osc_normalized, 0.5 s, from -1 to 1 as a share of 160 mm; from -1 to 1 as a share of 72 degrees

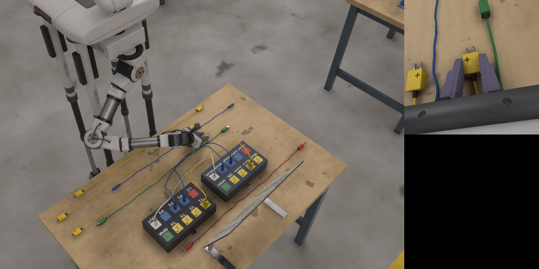R 576 144 15, 0 82 -57, 100 -1 0, 23. Base. Camera 1511 -815 1649, -45 45 -77, 70 71 1

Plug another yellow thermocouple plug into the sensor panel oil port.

[0.155, -0.161, 0.475, -0.018, 0.140, -0.102, 1.00, 0.000, 0.000, 0.000]
